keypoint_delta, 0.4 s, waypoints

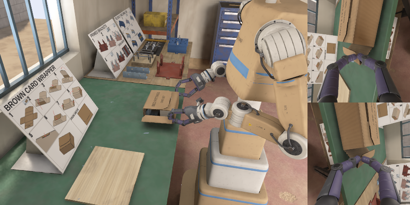R 141 611 1095, -83 55 -11, -55 -77 32, 0, tips 0 -2 144, 0 14 143. L 93 612 862, -71 55 44, 64 77 7, 0, tips 0 3 145, 0 -12 142. Base. Camera 664, 1 52 85, 100 -2 0

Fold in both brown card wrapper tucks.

R507497501512512499509513497t500498500i500502500 L506497497509512495507513498t500502500i500498500 B500499500
